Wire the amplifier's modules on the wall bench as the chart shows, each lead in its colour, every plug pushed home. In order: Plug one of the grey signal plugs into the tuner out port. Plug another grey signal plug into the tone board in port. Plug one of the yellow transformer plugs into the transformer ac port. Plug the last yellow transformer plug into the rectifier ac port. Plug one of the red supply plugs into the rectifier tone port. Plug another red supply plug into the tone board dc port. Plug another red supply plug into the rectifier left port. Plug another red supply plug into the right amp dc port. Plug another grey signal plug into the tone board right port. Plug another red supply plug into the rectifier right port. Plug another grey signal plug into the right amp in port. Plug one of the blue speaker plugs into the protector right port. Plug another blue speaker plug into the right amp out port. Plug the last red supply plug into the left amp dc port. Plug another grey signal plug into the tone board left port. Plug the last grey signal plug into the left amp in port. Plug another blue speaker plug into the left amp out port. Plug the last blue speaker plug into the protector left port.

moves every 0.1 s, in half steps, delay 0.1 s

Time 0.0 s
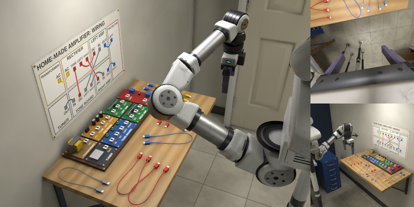C537 R562665496500600500537500593110e504641435

hold
R500494500
R500482500e500482500
R500464500e500464500
R500450500e500452500
R500444500e503450500
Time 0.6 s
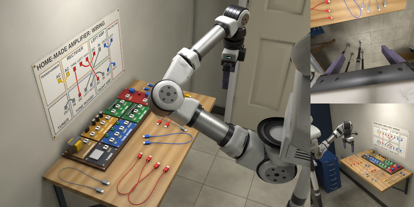C537 R562659496500600500537500593110e504637435

R500450500e503454500
R500460500e500460500
R500466500e498462501
R500474500e497466500
hold
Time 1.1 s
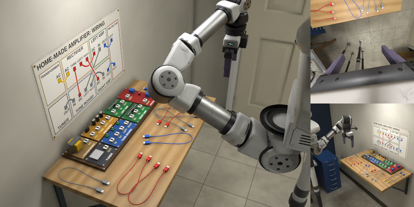C537 R562648496500600500537500593110e504625435

hold
hold
hold
hold
B500499500
R500500500 B503495499
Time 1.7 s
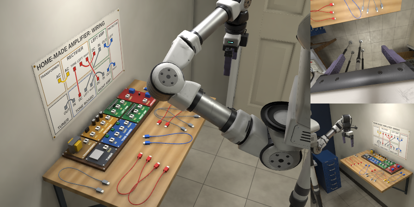C537 R562647496500600500537500593110e504623435

B506488498
B510480496
B513473494
B516468493
B518464493
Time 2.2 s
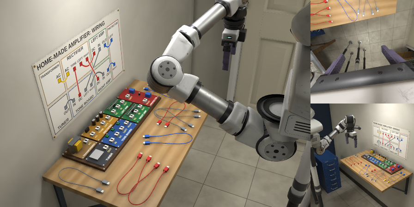C537 R563647507500600501538499592110e504623444

B519461493
B520459492
B520458491
B520459491
B519461492
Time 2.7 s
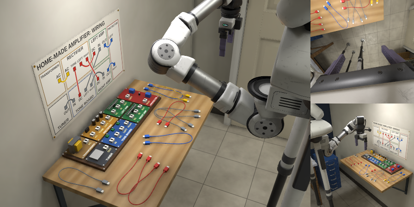C537 R564647532500600500541500591110e504623471

B517465493
B514470494
B512476496
B509483497
B505490498
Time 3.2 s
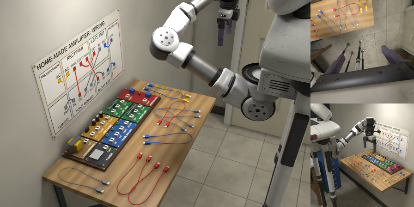C537 R566647552500600500543500590110e504623493

hold
hold
hold
hold
hold
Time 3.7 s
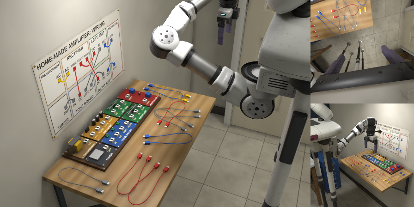C537 R566647553500600500543500590110e505623496

hold
hold
E505500
E525502
E550503
E568504
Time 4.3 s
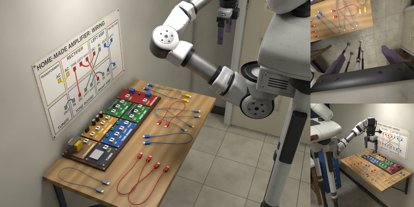C537 R566647553500600500543500590110e505623496

E564504
hold
hold
hold
hold
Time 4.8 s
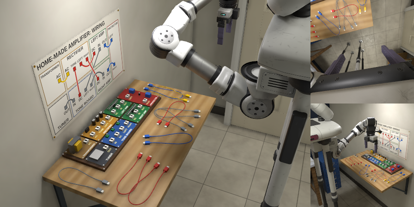C537 R566647553500600500543500590110e505623496

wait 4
R503500501
R507498501501502497500
R513494500501506493500
R522492499499508489500
R528490498499510487500e500516518
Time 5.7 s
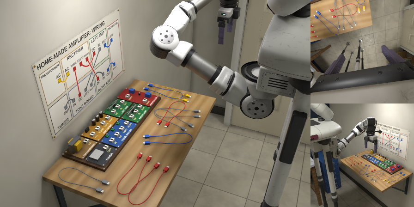C537 R568647553502600501545498589110e504624497

R532486498500510485500e499520522
R536482496500514482500e499524527
R541478494501516478500e500526529
R547476491500518476500e502530532
R550472488498520472500e504534538
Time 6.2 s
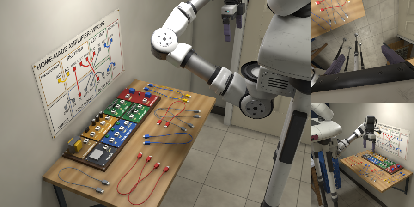C537 R577642552517599500554491584110e505629503

R552466484499524470500e506538541
R553460482497526466500e510540544
R553456477496528464500e513542547
R549452473495530460500e517548551
R545446468496532458500e521554554
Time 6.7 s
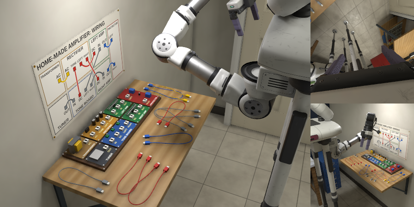C537 R589634549540591493565478573110e507638514

R539442464494534454500e526558556
R531438461491536453500e531560556
R522436461488538450500e538562557
R509432463487540449500e545566558
R494432463485540445500e551574558
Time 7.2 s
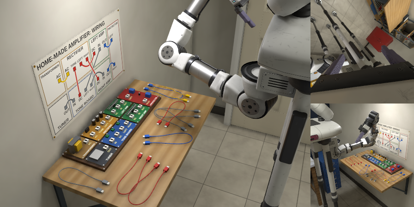C537 R599618539569566469570451552110e514653528

R480432467483542444500e559578556
R463436473480544443500e567580553
R445440482479546441500e573582548
R425448486477548438500e579582542
R403460490477550436500e581588533
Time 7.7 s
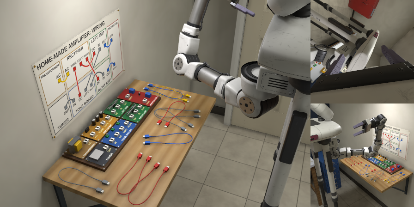C537 R592601531572521434556426537110e529672542

R379478491480548439500e581588522
R360498484486544442500e569576512
R351516466496538449500e556566502
R348536445506532455500e540554497
R351556426514524463500e528544494
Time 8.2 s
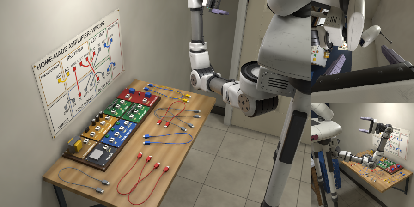C537 R560597527540480411525409532110e547692546

R357572412519518469500e520538491
R370584402522512476500e518532492
R391588399520508486500e518530492
R417584402511506499500e524526495
R443566412499504516500e533522500
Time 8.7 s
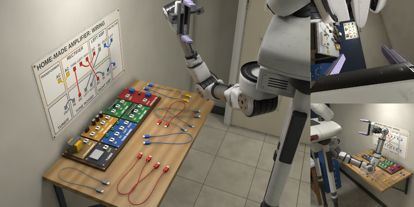C537 R526615505522485404504401516110e553703544

R468538427485504529500e540512506
R488512446474506539500e544506508
R498494463467508542500e544502510
R500482476462514542500e545498512
R497476484460520541500e547496511
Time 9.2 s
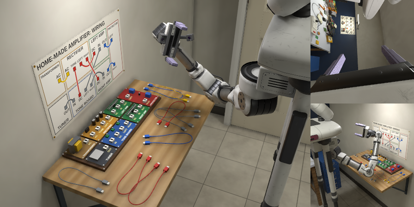C537 R517624489522476406529409530110e563706545

R494474492460524537500e548498508
R490474498461530534500e547498507
R484478503462534531500e547498507
R478484506463540529500e551498505
R470490507465544525500e548496504
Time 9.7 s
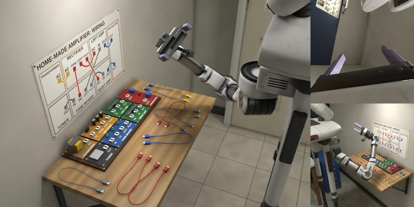C537 R515617487513450414564439546110e575706547

R466496512470550521500e549498501
R462502513475552516500e551498500
R457510516477556513500e552498498
R451518518481558507500e551496496
R446528521487560500500e551496496
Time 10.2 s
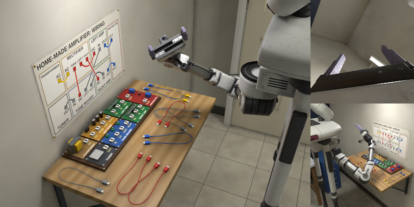C537 R506617490489430430590462524110e587705547

R435542522493560490500e549494497
R408566525495560471500e546488499
R379598524493546443500e533478504
R356628514486520418500e505468515
R351648501471494396500e472460524
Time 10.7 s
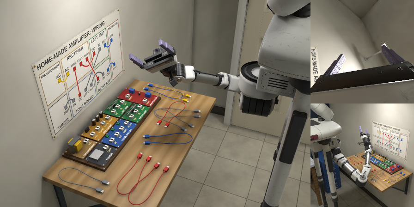C537 R484632496445433451582445482110e598703547

R356656486456478386500
R377650474444474385500
R403634468441480393500e425452524
R424620465444488398500e424456518
R439608464446494404500e422458512
